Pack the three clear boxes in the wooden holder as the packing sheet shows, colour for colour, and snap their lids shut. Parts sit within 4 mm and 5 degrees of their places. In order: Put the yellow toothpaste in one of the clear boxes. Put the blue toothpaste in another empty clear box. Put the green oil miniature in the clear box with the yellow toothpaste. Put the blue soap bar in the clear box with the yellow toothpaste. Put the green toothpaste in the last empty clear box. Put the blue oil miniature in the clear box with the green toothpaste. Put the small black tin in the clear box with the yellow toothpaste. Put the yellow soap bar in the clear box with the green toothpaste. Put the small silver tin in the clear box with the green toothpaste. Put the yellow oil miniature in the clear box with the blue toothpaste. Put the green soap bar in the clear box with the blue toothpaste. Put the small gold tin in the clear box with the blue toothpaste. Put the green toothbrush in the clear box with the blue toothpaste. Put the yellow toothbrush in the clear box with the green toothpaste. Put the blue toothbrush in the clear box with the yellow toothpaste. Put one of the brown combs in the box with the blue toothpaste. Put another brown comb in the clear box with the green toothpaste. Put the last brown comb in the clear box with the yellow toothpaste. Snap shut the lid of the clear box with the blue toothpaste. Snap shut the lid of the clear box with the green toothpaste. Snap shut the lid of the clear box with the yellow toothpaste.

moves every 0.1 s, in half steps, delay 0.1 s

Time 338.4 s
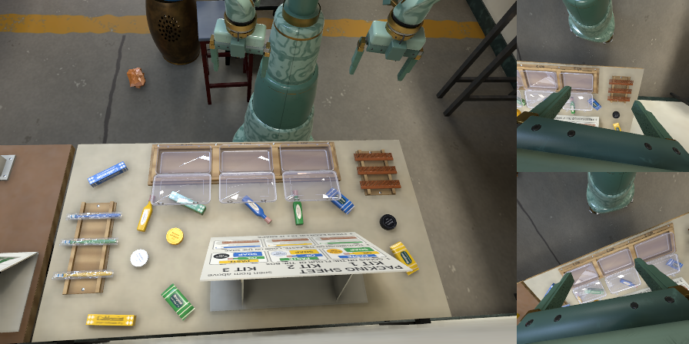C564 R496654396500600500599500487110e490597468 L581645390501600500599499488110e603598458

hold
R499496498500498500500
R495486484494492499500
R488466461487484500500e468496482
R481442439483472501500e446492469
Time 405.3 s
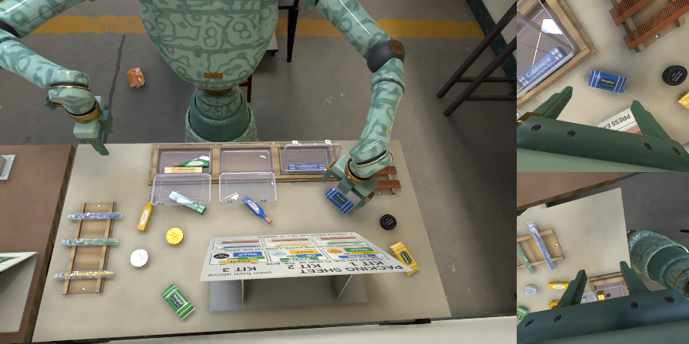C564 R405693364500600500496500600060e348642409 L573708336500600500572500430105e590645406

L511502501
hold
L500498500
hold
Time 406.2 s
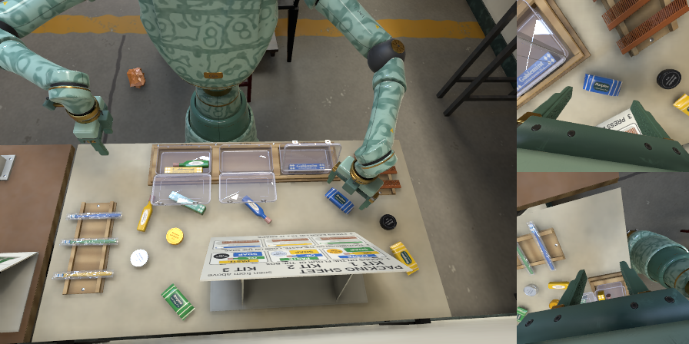C564 R405693364500600500496500600060e348642409 L574712336500600500572500430105e589647406

L501562502
L500546503
L500526503
L498510501
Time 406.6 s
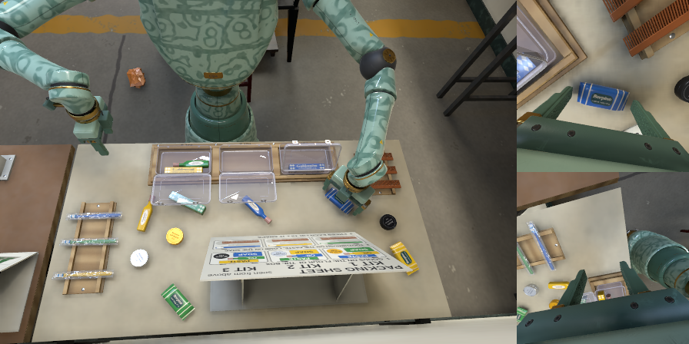C564 R405693364500600500496500600060e348642409 L574723336500600500572500430105e587651405

hold
hold
L500498500500500500471
L500500500
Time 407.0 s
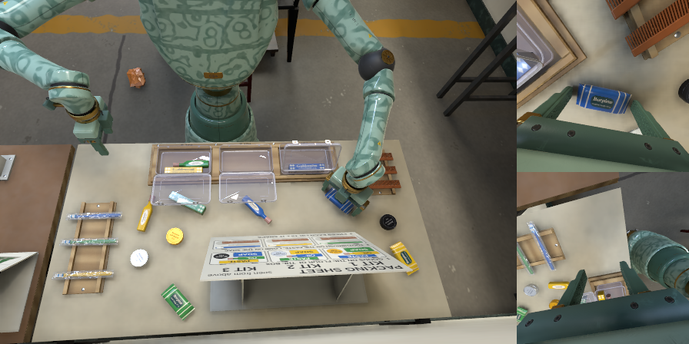C564 R405693364500600500496500600060e348642409 L574724337500600500572500430095e586652405

hold
hold
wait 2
L501478502
L500450503
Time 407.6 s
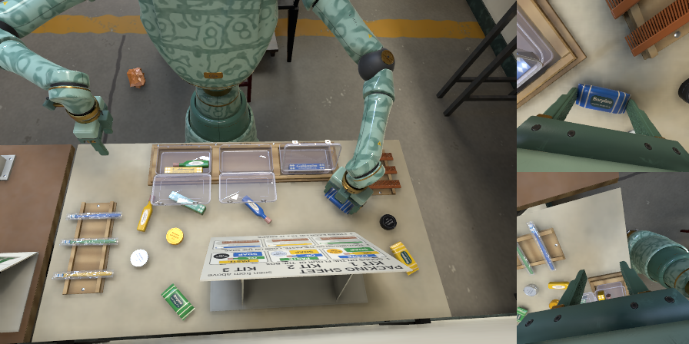C564 R405693364500600500496500600060e348642409 L574723337500600500572500430087e587651406

L496422511
L491408522
L489402526
L489400529
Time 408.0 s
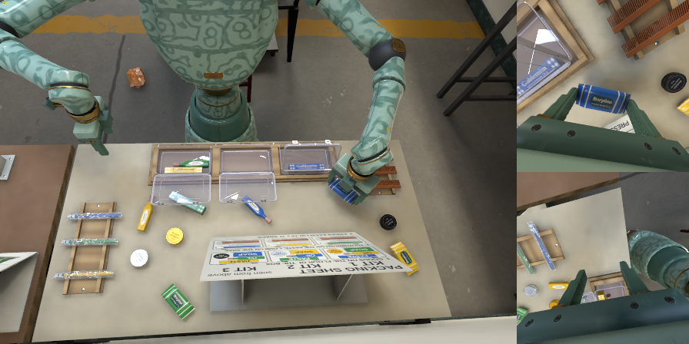C564 R405693364500600500496500600060e348642409 L573705340501600499572499430087e593644409

L486402531
L484406538
L476416551
L470432566
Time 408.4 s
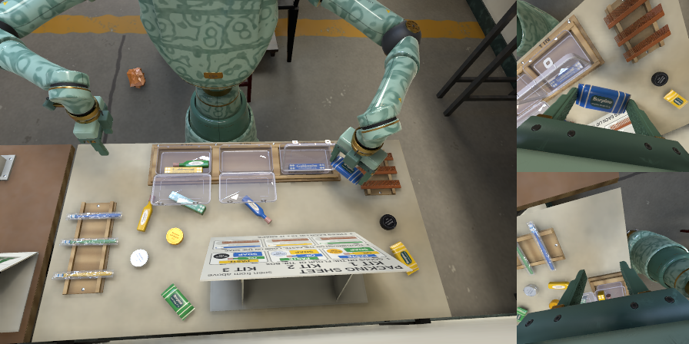C564 R405693364500600500496500600060e348642409 L569685348500600499572499430087e599635414

L462458579
L458482590
L456500594
L455510592
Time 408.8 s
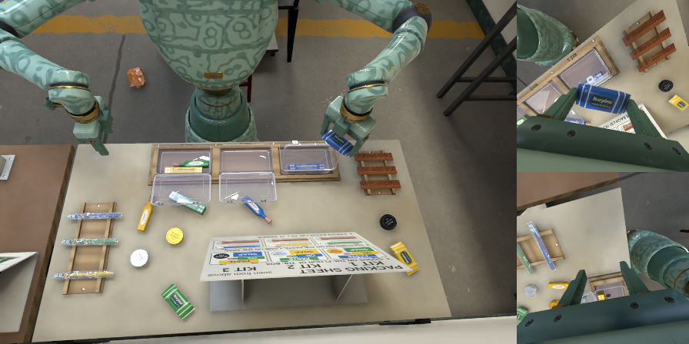C564 R405693364500600500496500600060e348642409 L560680366501600499572499430087e604630423

L453522589
L453536584
L459560562
L468572530
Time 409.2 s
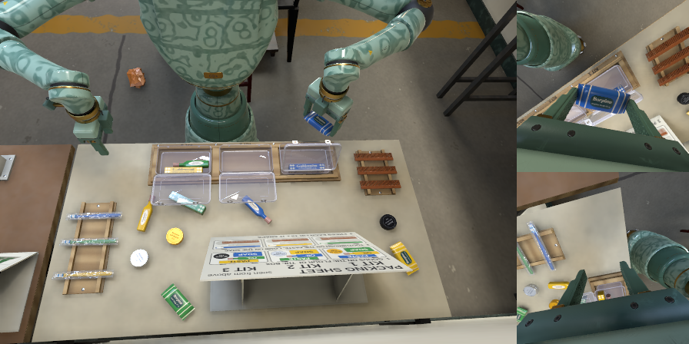C564 R405693364500600500496500600060e348642409 L551688382501600500572499430087e606632428

L482550473
L496516420
L503500395
L504498394
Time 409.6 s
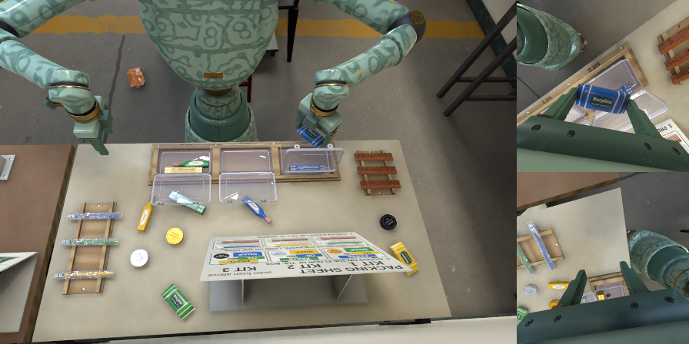C564 R405693364500600500496500600060e348642409 L549695370500600501572501430087e601637419

L505500408
L505502431
L504500462
L500498487
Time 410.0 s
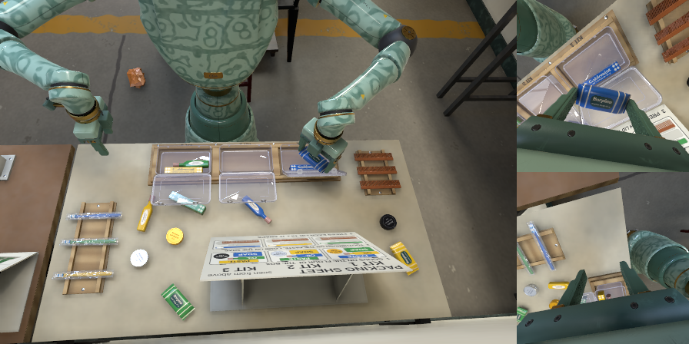C564 R405693364500600500496500600060e348642409 L550695355500600501572501430087e595639410

hold
hold
hold
L498492544
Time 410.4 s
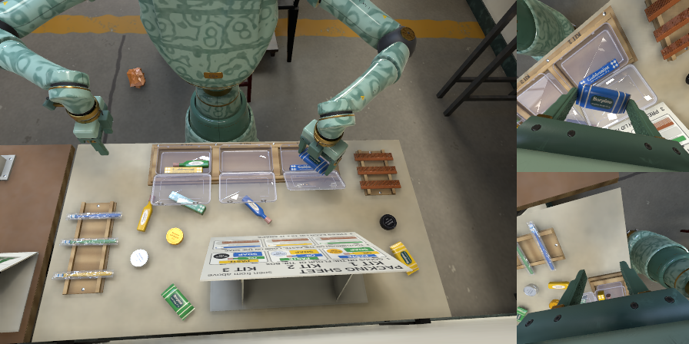C564 R405693364500600500496500600060e348642409 L550695354500600500572500430087e595639410

L491484580500504500500
L455484567500528500500
L418488530503556500500
L395492507502570499500
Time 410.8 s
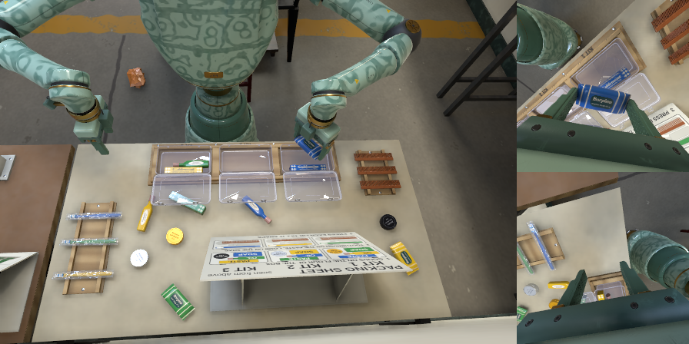C564 R405693364500600500497500600060e348642409 L541693366500600500556500417087e597639412

L394494503500574500500
L395494507500574500500
L396496509501572502500
L396498506501570502500
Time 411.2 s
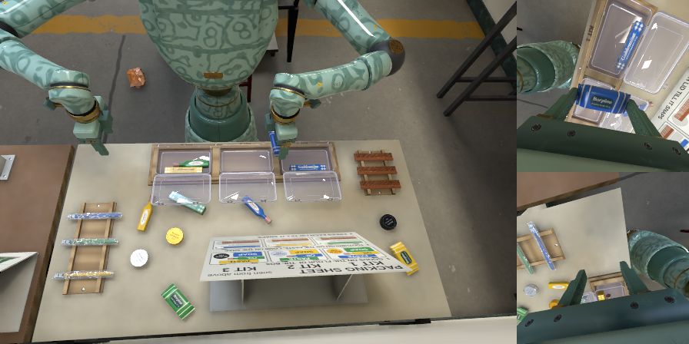C564 R405693364500600500496500600060e348642409 L518692367500600500505500400087e583642398

L397500503498570501500
L396498506498572501500e415524454
L395498507498572501500e408526459
L396504506500570500500e406524466
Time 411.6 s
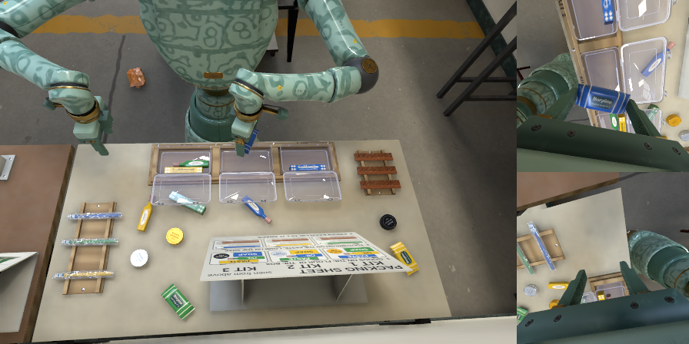C564 R405693364500600500496500600060e348642409 L496692368500600500453500412087e565646387

L398510505500572500500e405528475
L401518505500572503500
L402530507500570503500
L406542506498570501500
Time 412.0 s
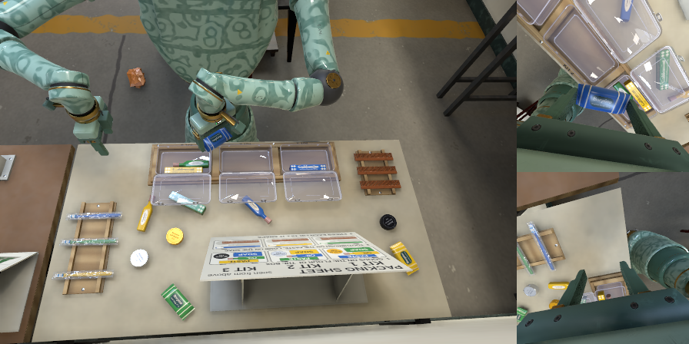C564 R405693364500600500496500600060e348642409 L475696370500600501414501448087e544653384

L415548504498568501500
L432544504498556501500e429550526
L454536502498542501500
L474524502498526501500
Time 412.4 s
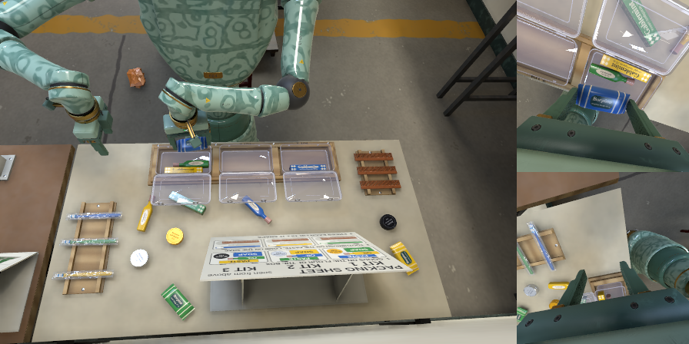C564 R405693364500600500496500600060e348642409 L460705371501600501401501488087e528662388

L486514501498514501500
L494506499498506501500
hold
hold
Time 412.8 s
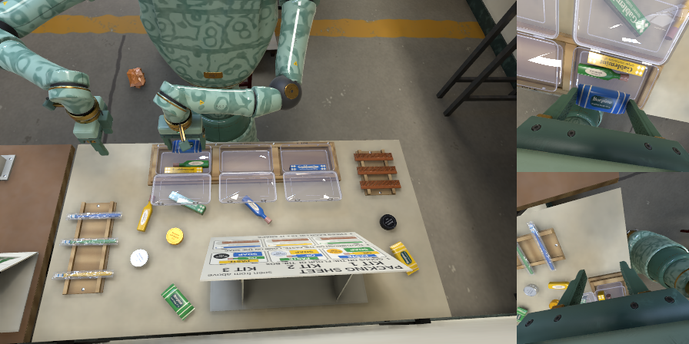C564 R405693364500600500496500600060e348642409 L458707371500600500400500495087e526664389

hold
hold
L500522500
L501542502498502501500
L501540504
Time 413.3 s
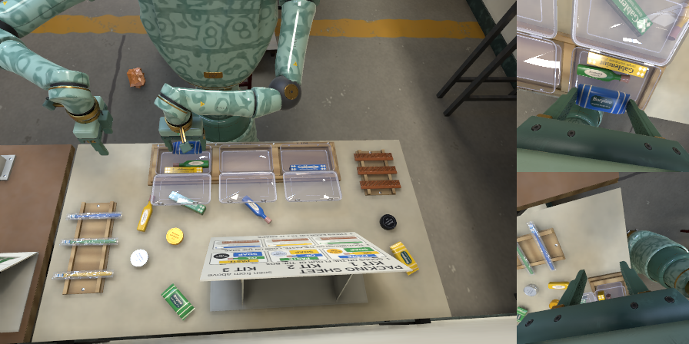C564 R405693364500600500496500600060e348642409 L458710371500600501400500495087e526665390

L502524506498500501500
L501518504
L500518503
L498522501
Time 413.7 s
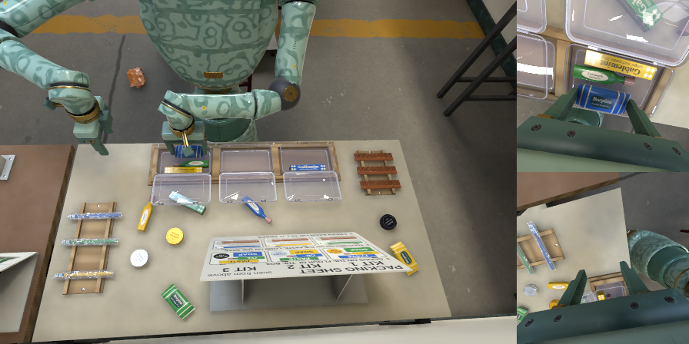C564 R405693364500600500496500600060e348642409 L458717371500600500400500496087e526670393

L500524500
L501520502
L501510502500500500510
L500504500500500500505
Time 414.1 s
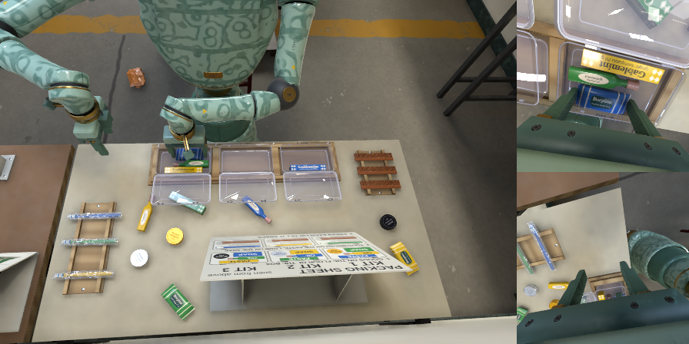C564 R405693364500600500496500600060e348642409 L458721371500600500400500496096e526672395

hold
hold
L501494502
L501474502
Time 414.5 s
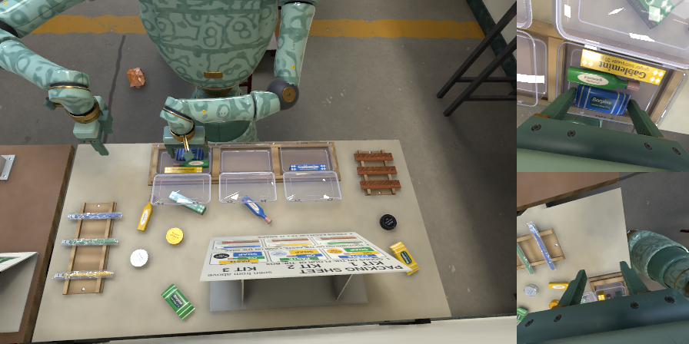C564 R405693364500600500496500600060e348642409 L458721371500600500400500496092e526671395

L496454501
L472458499e473482491
L446478499500500500460
L432488499500500500460
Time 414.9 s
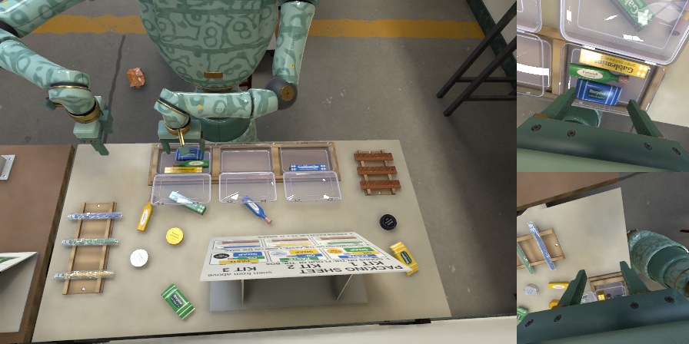C564 R405693364500600500496500600060e348642409 L452713371500600500400500495091e520668393

L435490497500500500460
L460494498500500500460
L487496500498500501463
hold
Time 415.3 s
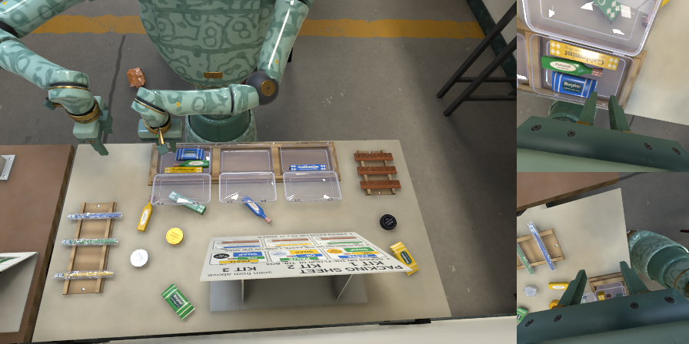C564 R405693364500600500496500600060e348642409 L443712371500600500400500496014e511665393

L501500502498500501486
L500500500500500500500
L500506500
L500532500
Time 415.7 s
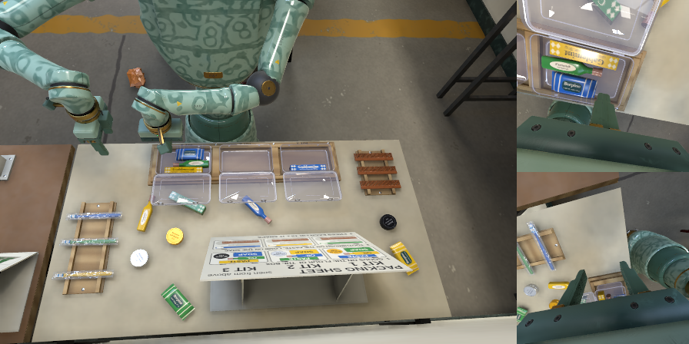C564 R405693364500600500496500600060e348642409 L443713371500600500400500495000e511665394

L501558502
L508546501
L517516502
L521500501
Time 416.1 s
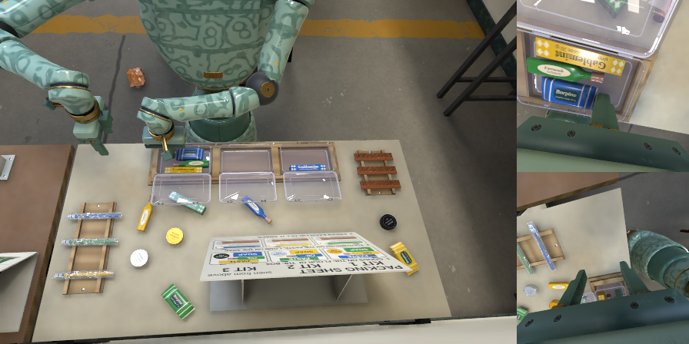C564 R405693364500600500496500600060e348642409 L445721371500600500400500496000e512669396

L521500501
L516500501
L508498501
L500492500
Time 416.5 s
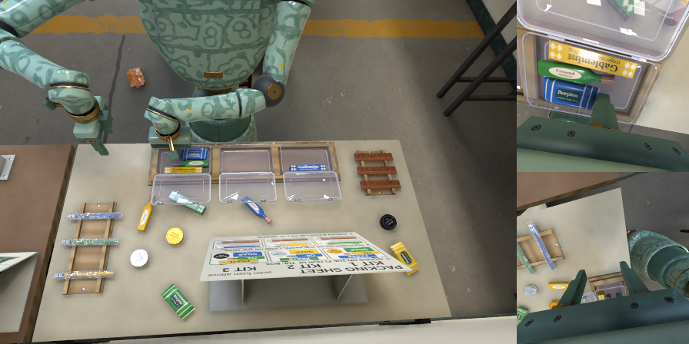C564 R405693364500600500496500600060e348642409 L448721371500600500400500495000e516670396

L494488499
L494490502
hold
hold
